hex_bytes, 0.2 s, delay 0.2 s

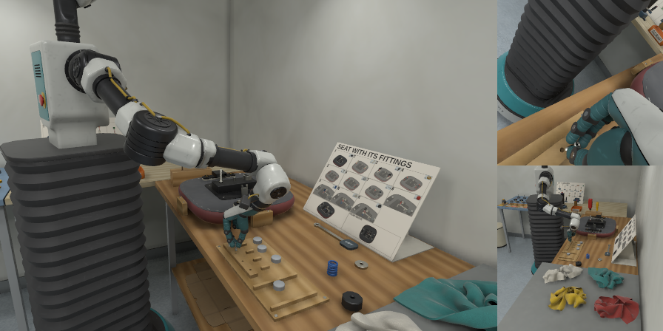R -27 443 808, 0 100 0, -83 0 55, 2, tips 15 38 124, 24 53 125, 6 57 126, -10 40 62, -21 39 57. Base. Camera 473, 0 26 97, 100 -2 0

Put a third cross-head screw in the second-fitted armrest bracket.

5FE8D0758807801907FFF800800800800800800800800800800800800800800800800800800
